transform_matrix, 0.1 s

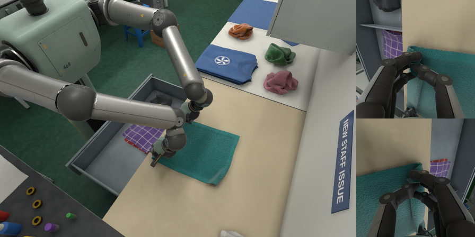R 543 -85 810, -44 3 -90, -90 -1 44, 0, tips 0 -2 142, 23 -3 142, 0 16 149, -23 -3 142. L 543 120 814, -45 -2 -89, 89 -1 -45, 0, tips 0 2 141, 23 3 142, 0 -16 149, -23 -3 145. Base. Camera 832 -357 1592, -32 49 -81, 87 49 -4
right matrix: -0.004 -0.900 -0.435 0.543 -1.000 -0.009 0.027 -0.085 -0.029 0.435 -0.900 0.810; gripper: 0.000; thumb: 0.000 -0.002 0.142; index: 0.023 -0.003 0.142; middle: 0.000 0.016 0.149; ring: -0.023 -0.003 0.142
left matrix: -0.004 0.895 -0.446 0.543 1.000 -0.007 -0.023 0.120 -0.024 -0.446 -0.895 0.814; gripper: 0.000; thumb: 0.000 0.002 0.141; index: 0.023 0.003 0.142; middle: 0.000 -0.016 0.149; ring: -0.023 -0.003 0.145
base: 0.000 0.000 0.000

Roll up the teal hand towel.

right matrix: -0.003 -0.907 -0.420 0.547 -1.000 -0.009 0.027 -0.085 -0.029 0.420 -0.907 0.808; thumb: 0.000 0.013 0.132; index: 0.023 -0.005 0.141; middle: 0.000 -0.007 0.140; ring: -0.023 -0.005 0.141
left matrix: -0.012 0.902 -0.431 0.546 1.000 0.001 -0.027 0.120 -0.024 -0.431 -0.902 0.812; thumb: 0.000 -0.012 0.133; index: 0.023 0.004 0.142; middle: 0.000 0.005 0.140; ring: -0.023 0.004 0.141
